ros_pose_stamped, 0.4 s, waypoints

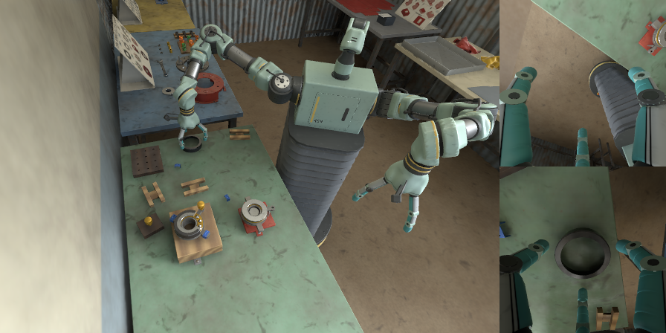R 132 -588 46, 0 0 -100, -95 32 0, 111, tips 0 -64 147, 55 32 147, -55 32 147. L 542 108 331, 0 0 -100, 0 -100 0, 142, tips 0 82 147, 71 -41 147, -71 -41 147. Base. Camera 1014 -247 928, -66 -4 -75, -15 99 7
right_pose: {position: {x: 0.1318, y: -0.5883, z: 0.0462}, orientation: {x: -0.582, y: 0.813, z: 0.001, w: 0.001}}
right_gripper: {position: 0.1114}
right_thumb: {thumb_x: 0.0000, thumb_y: -0.0640, thumb_z: 0.1466}
right_index: {index_x: 0.0549, index_y: 0.0320, index_z: 0.1470}
right_middle: {middle_x: -0.0550, middle_y: 0.0319, middle_z: 0.1467}
left_pose: {position: {x: 0.5425, y: 0.1079, z: 0.3314}, orientation: {x: -1.000, y: -0.001, z: 0.001, w: 0.001}}
left_gripper: {position: 0.1421}
left_thumb: {thumb_x: 0.0000, thumb_y: 0.0820, thumb_z: 0.1466}
left_index: {index_x: 0.0711, index_y: -0.0410, index_z: 0.1465}
left_middle: {middle_x: -0.0711, middle_y: -0.0411, middle_z: 0.1465}
base: {forward: 0.0000, left: 0.0000, turn_left: 0.000}

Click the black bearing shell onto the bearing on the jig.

right_pose: {position: {x: 0.1314, y: -0.5879, z: 0.0200}, orientation: {x: -0.582, y: 0.813, z: 0.001, w: 0.001}}
right_gripper: {position: 0.1119}
right_thumb: {thumb_x: 0.0000, thumb_y: -0.0642, thumb_z: 0.1465}
right_index: {index_x: 0.0552, index_y: 0.0322, index_z: 0.1469}
right_middle: {middle_x: -0.0553, middle_y: 0.0321, middle_z: 0.1466}
left_pose: {position: {x: 0.5426, y: 0.1077, z: 0.3313}, orientation: {x: -1.000, y: 0.000, z: 0.001, w: 0.000}}
base: {forward: 0.0001, left: 0.0001, turn_left: 0.000}
